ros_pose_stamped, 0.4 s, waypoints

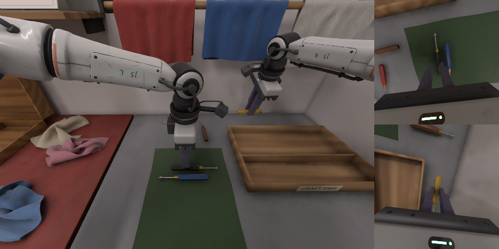R 679 -258 94, 30 0 -95, 95 4 30, 19. L 463 4 43, 4 0 -100, -100 0 -4, 23. Base. Camera 157 0 411, 80 0 -60, 0 -100 0
right_pose: {position: {x: 0.6794, y: -0.2582, z: 0.0935}, orientation: {x: 0.683, y: 0.714, z: 0.106, w: 0.110}}
right_gripper: {position: 0.0187}
left_pose: {position: {x: 0.4634, y: 0.0041, z: 0.0433}, orientation: {x: -0.705, y: 0.709, z: -0.016, w: 0.015}}
left_gripper: {position: 0.0225}
base: {forward: 0.0000, left: 0.0000, turn_left: 0.000}

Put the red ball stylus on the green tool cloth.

right_pose: {position: {x: 0.6266, y: -0.2555, z: 0.0994}, orientation: {x: 0.690, y: 0.714, z: 0.084, w: 0.085}}
right_gripper: {position: 0.0150}
left_pose: {position: {x: 0.5250, y: 0.0141, z: 0.0715}, orientation: {x: -0.678, y: 0.732, z: -0.047, w: 0.034}}
left_gripper: {position: 0.0315}
base: {forward: -0.0001, left: 0.0000, turn_left: 0.000}
